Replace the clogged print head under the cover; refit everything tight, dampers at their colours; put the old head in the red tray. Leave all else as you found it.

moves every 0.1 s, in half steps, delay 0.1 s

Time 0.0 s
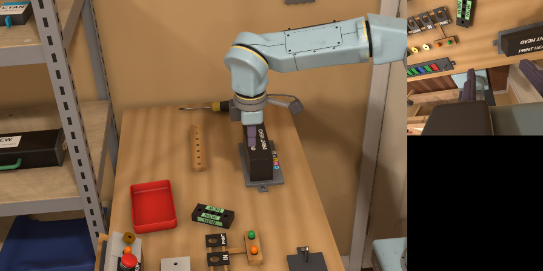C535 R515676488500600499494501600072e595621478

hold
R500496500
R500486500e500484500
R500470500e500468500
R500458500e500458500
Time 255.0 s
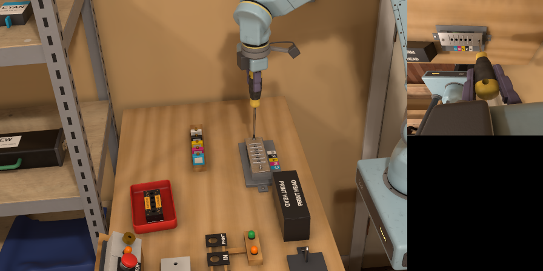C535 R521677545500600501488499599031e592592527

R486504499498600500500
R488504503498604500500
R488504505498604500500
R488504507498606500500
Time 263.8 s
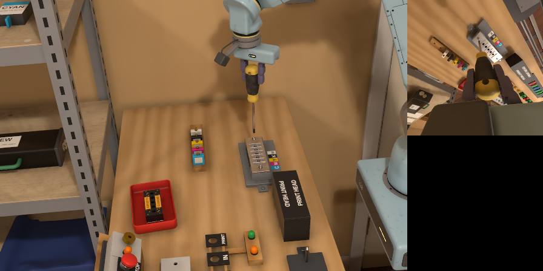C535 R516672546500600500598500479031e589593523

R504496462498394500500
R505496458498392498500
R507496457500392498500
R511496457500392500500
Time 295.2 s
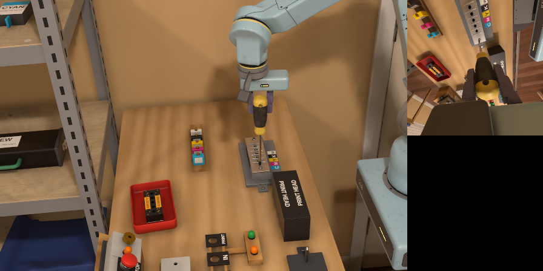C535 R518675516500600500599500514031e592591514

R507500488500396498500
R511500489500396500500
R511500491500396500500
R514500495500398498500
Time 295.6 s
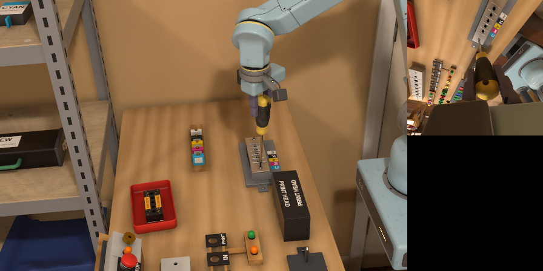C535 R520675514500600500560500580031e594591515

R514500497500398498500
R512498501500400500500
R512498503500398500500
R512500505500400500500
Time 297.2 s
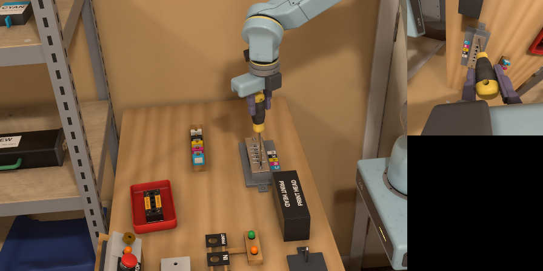C535 R524675520501600500424500435031e597590519

R496502504500456500500
R498506502
R500510500
R502512498500516500500
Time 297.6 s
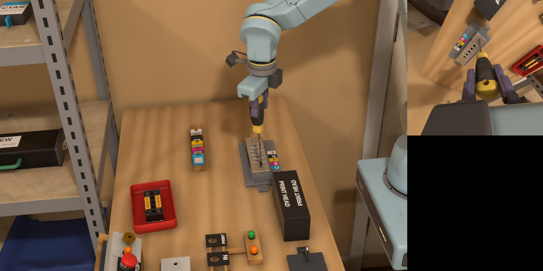C535 R523676521500600500445500416031e596590520

R506508496500552500500
R510506493500582500500
R509506489500594500500
R507506490500594500500
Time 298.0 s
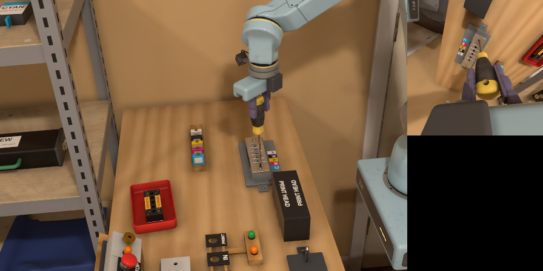C535 R525677520500600500416500446031e598590519

R505506488500596500500
R503506486500598500500
R501506486500596500500
R497506488500596500500
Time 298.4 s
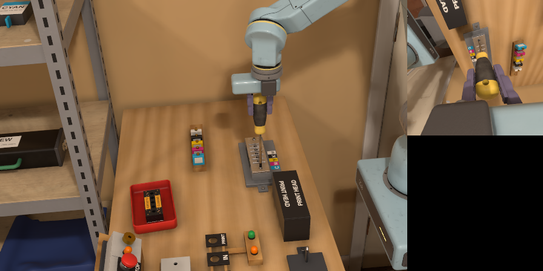C535 R526677517499600500401499515031e598590518

R495506486500598500500
R493506488500598500500
R491506491498596500500
R491506491498596500500
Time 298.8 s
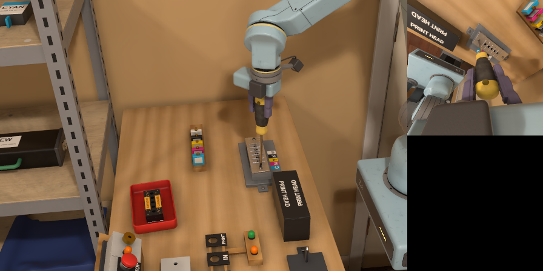C535 R525677515500600501435499576031e597590517

R490506493500600500500
R488506493500602500500
R486506497498606500500
R486506501498606500500
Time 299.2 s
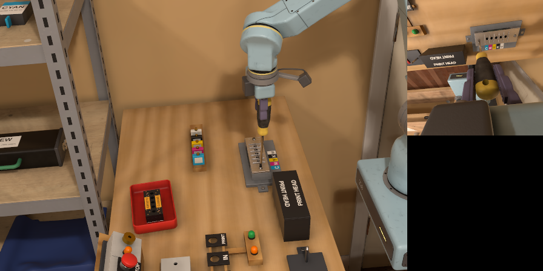C535 R522677514500600501502499600031e595591516

R486506503498608500500
R486506505498608502500
R488506507500610502500
R491506509500610502500
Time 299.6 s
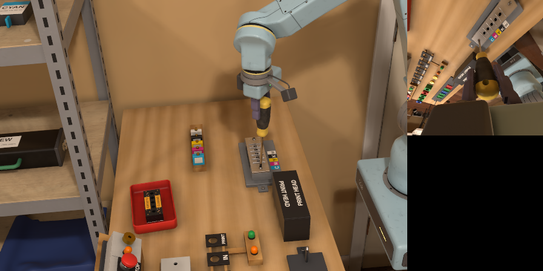C535 R519677514500600501571499570031e592591514

R493506512498610502500
R495506514498610502500
R497506512500596502500
R498506506500560500500
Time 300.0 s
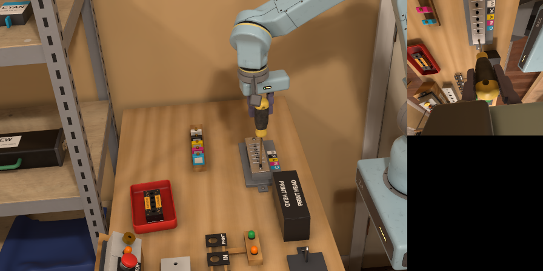C535 R518677517500600500600500494031e591592513

hold
hold
R500506504500532502500
R500506506500558502500
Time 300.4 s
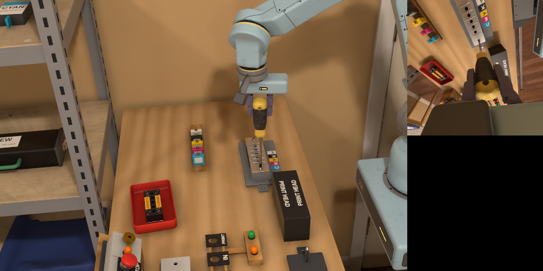C535 R518677518500600500598500480031e591592513

R501506508500566500500
R501506508500564500500
R502506506500544502500
hold
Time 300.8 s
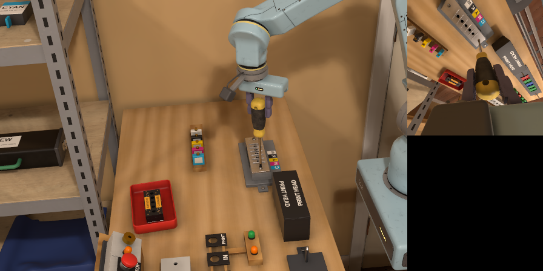C535 R518677519501600499585499448031e591592513

hold
hold
R498502496502486500500
R496496494502466500500
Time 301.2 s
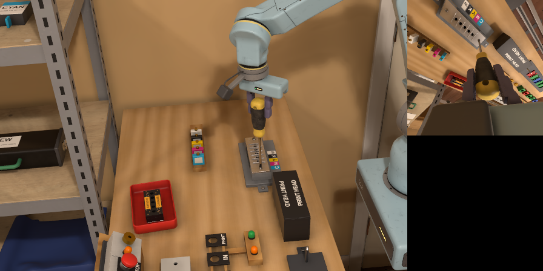C535 R518677519500600499585499447031e591592513

R498480496500472500500
R496464504500484502500
R484470525500472500500
R465486546500452498500
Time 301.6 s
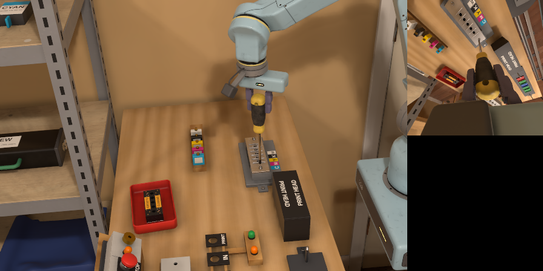C535 R517672519500600500593500464031e592592514

R452492563500438498500
R450490569500430500500
R450490569500428500500
R450492573500426500500
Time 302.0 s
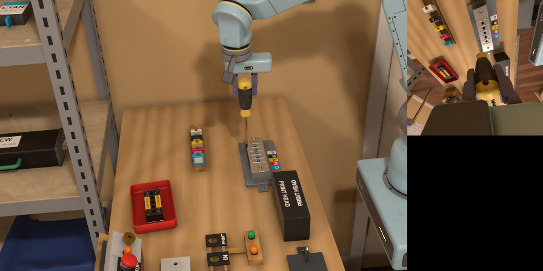C535 R507669533500600500599500511031e581595518

R451496577502420502500
R455500583504414506500
R461504587507410510500
R465508588509410513500
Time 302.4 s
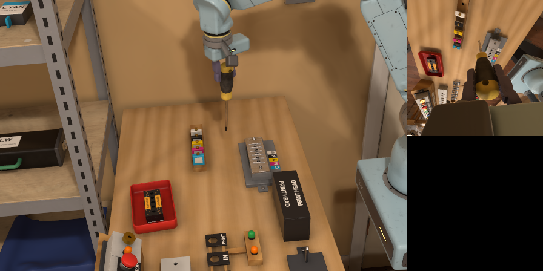C535 R496669553496600502568502573031e573599526

R469510584509414515500
R469516588509422517500
R470522594509430519500
R472532592507458522500
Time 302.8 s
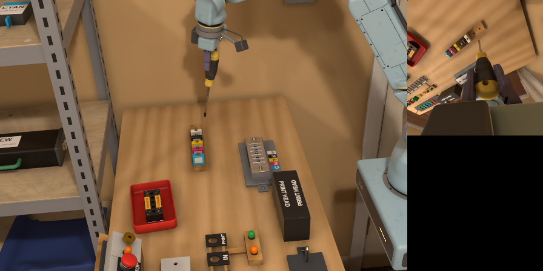C535 R490672570484599502522502597031e570603538

R472542590506484526500
R475546584504498528500
R481548573504500526500
R487546555501500520500
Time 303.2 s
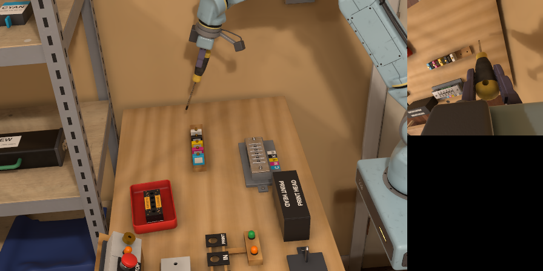C535 R484681589466594503509500600031e568608550

R492542535501500514506
R497532516
R500518504
R508512498500502498500
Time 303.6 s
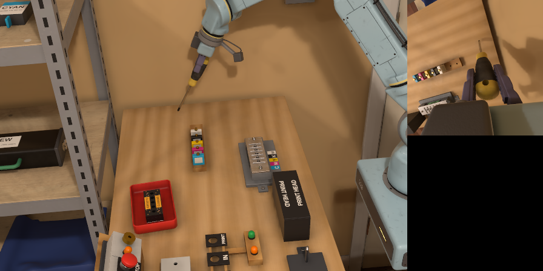C535 R483689595458591504509500600032e567610555

R516510497500502496500
R528516496499500490500
R536524498499500486500
R542530497499500484504
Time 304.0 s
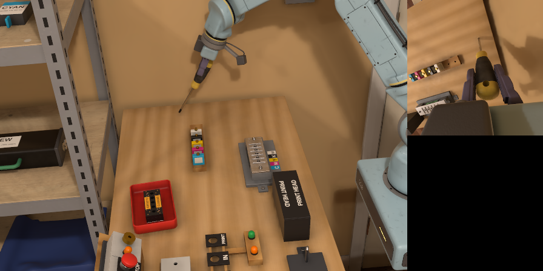C535 R488692595462593503509500600032e568609554

R548536497499500482500
R546540495499500482500
R544544495497500480500
R538548496497500480500
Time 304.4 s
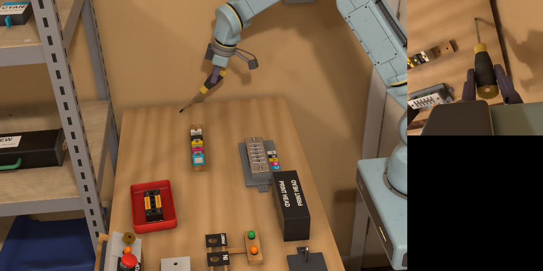C535 R496699594472596503509500600032e568609554

R536550496499500482500
R530550496499500482500
R528550498497500482500
R522548499497500484500
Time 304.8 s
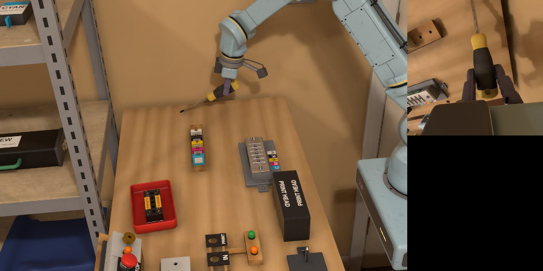C535 R504710593484599502509500600032e565612555

R518548497499500484500
R514546497499500484500
R510540499499500486500
R508534499499498490500
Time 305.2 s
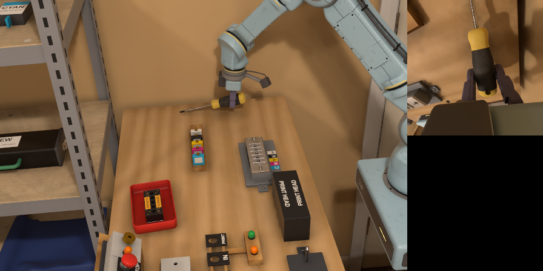C535 R507719593494600500509500600032e559617556

R506530500499500490500
R504520500499500492500
R502512500500500494500
R502508500
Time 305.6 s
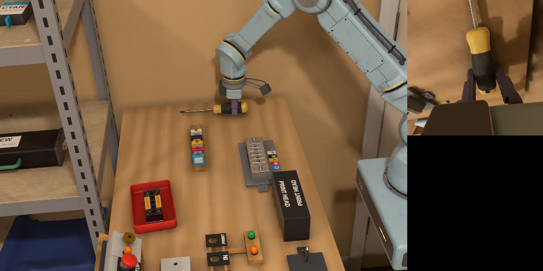C535 R508724593498600501509499600032e557619556

R502508498498500496500
hold
hold
R500506498498500498515
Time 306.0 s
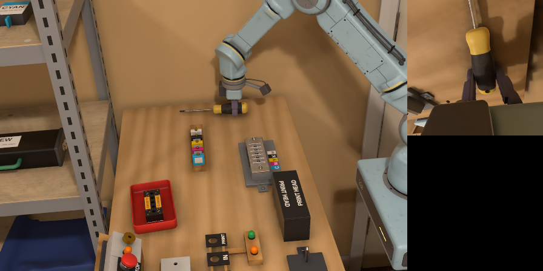C535 R508725593499600501509500600031e557619556

hold
hold
hold
R500496500
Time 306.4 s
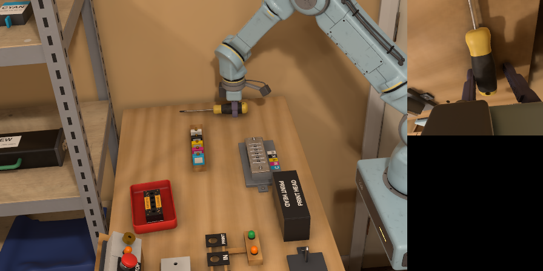C535 R508725593500600500509500600047e556620557

R500494496
R500486494
R500476496
R500464498
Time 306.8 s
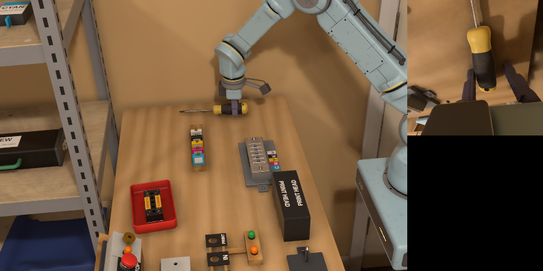C535 R508722592500600500509500600047e557618555

R498452496
R491446481500490500500
R483452451500464500500
R473460426500442498496
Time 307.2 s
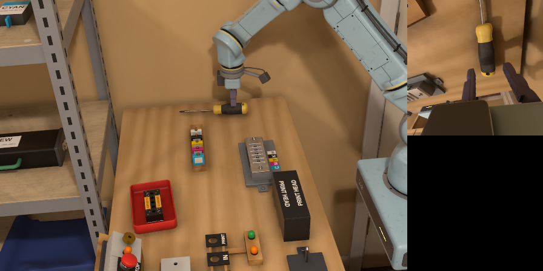C535 R506712587500600500497500600047e561613551

R468468412500434498500
R468478410500434500500
R468486410500432500500
R468494410500432500500
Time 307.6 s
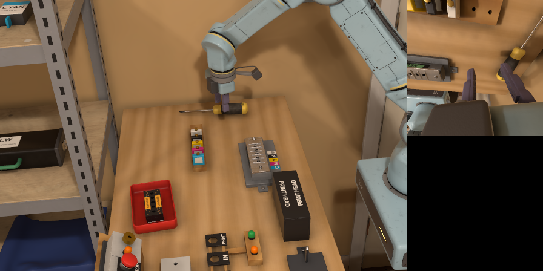C535 R500706567500600500449500586043e562609544

R468500406498430500500
R468500404498426500500
R468502404500416500500
R468506408500410500500
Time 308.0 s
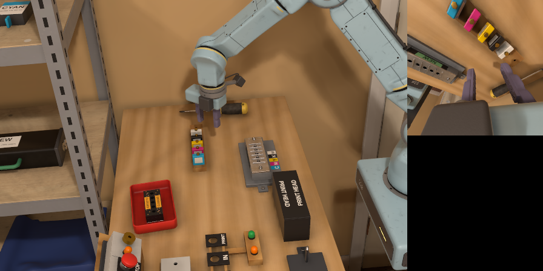C535 R493706547500600500410500544043e560610539

R473508418498412500500
R478510437498430500500
R488514465500464500500
R495516486500490500500
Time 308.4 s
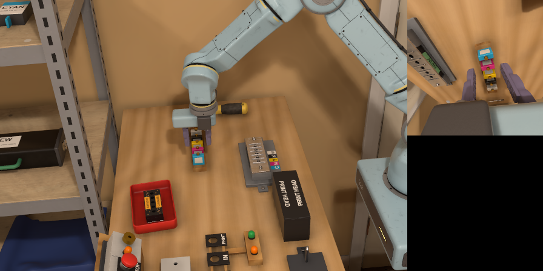C535 R488709533500600500400500495043e555613538

hold
hold
hold
hold
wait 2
